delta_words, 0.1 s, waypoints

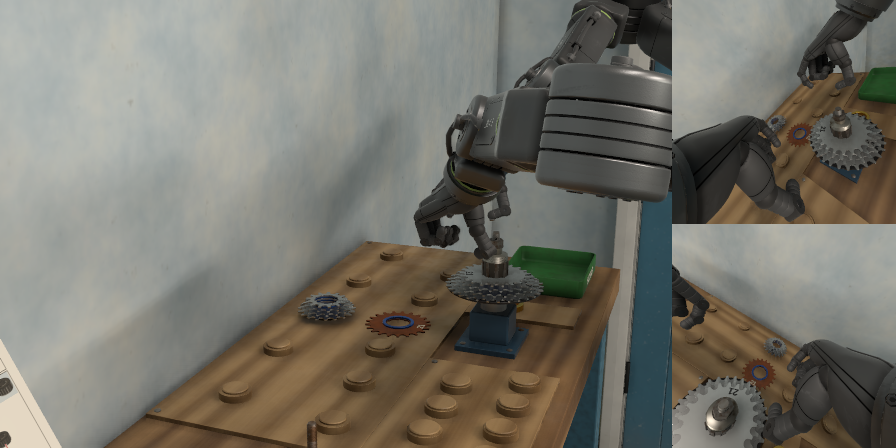R 178 350 1208, -8 96 -27, -93 3 36, 30, tips 13 10 91, 13 68 92, 5 37 62, -9 34 56, -18 33 50. L 146 347 1056, 21 96 17, 64 0 -77, 30, tips 13 -10 91, 13 -68 91, 5 -37 63, -8 -34 56, -18 -33 50. Base. Camera 498, 0 28 96, 100 1 0

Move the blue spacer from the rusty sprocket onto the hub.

R left 40 down 40 tipnear 4 ccw 17 close 1t500500500i500500500m500500501r500500499l501500500 L left 8 up 6 near 14 cw 3 open 1t500500500i500500500m499500500r500500499l500501499 B500501500
